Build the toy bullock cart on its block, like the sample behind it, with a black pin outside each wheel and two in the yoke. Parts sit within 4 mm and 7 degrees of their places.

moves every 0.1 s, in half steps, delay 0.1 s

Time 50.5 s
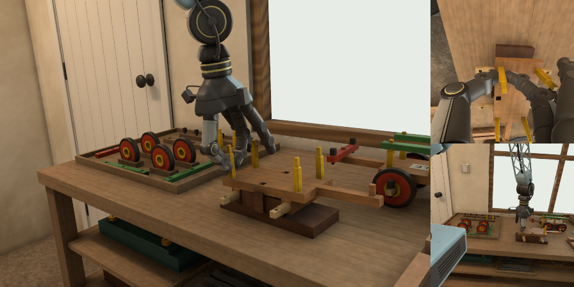C516 R501567445510599501569492572005t500484675i530599675m500512677r470599675e431402436

hold
R500510500501500502500
R503500496506500506500
R505492493511500512500e513504458
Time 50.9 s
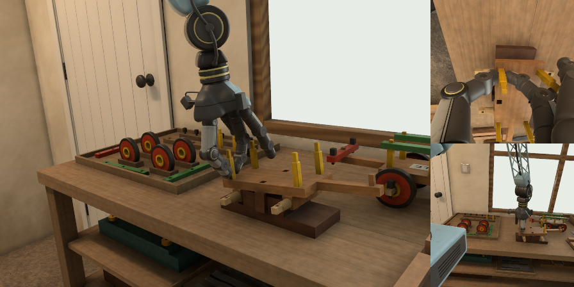C516 R502569445512599500569492572005t500484675i530599675m500512677r470599675e432403437

R505492493e510502465
Re505500481
R498500501501500502500
R500500500
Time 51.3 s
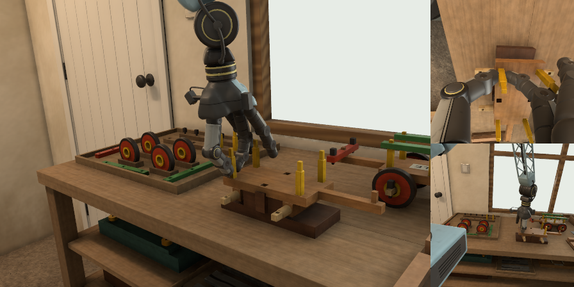C516 R502568444507600505569492571005t500484675i530599675m500512677r470599675e434403431

hold
hold
Rt500519491m500469483
Rt500507498m500489496
Rt500499500m500499500
